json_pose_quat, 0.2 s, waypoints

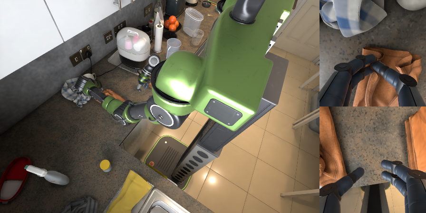R 424 -91 1022, 13 0 -99, -10 -99 -1, 30, tips 0 -24 146, 12 23 147, -12 23 147. L 661 108 943, 7 0 -100, 4 -100 0, 0, tips 0 7 144, 12 -4 147, -12 -3 146. Base. Camera 3 482 1903, 23 -49 -84, -84 -54 9
{"right": {"position": [0.424, -0.091, 1.022], "rotation": [0.004, -0.996, 0.051, -0.066], "gripper": 0.030, "thumb": [0.000, -0.024, 0.146], "index": [0.012, 0.023, 0.147], "middle": [-0.012, 0.023, 0.147]}, "left": {"position": [0.661, 0.108, 0.943], "rotation": [0.000, -0.999, -0.019, -0.034], "gripper": 0.000, "thumb": [0.000, 0.007, 0.144], "index": [0.012, -0.004, 0.147], "middle": [-0.012, -0.003, 0.146]}, "base": [0.000, 0.000, 0.000]}

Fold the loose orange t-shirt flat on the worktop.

{"right": {"index": [0.012, 0.024, 0.147]}, "left": {"position": [0.660, 0.110, 0.937], "rotation": [0.000, -0.999, -0.019, -0.035], "thumb": [0.000, -0.020, 0.127], "index": [0.012, 0.020, 0.133], "middle": [-0.012, 0.018, 0.134]}}
